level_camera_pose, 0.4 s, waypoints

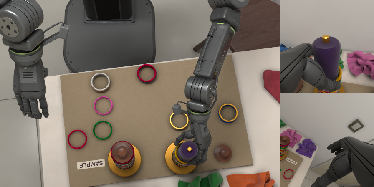R -206 902 235, 0 100 0, 2 0 -100, 81, tips 13 -10 103, 18 89 104, 3 90 105, -11 90 102, -24 88 86. L 138 1220 140, -47 78 -41, -60 6 80, 57, tips 13 -5 105, 20 -72 106, 6 -78 105, -8 -35 50, -18 -34 45. Camera 1370, 1 97 25, 100 -1 0
R448725309500600500502500400081t500500500i500500500m500500500r500500500l500500500 L535805285453578459440506580057t500500500i500500500m500500500r500500500l500500500

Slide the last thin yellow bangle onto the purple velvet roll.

L535804285453578459440506580069t500508500i500492500m500493500l501500500
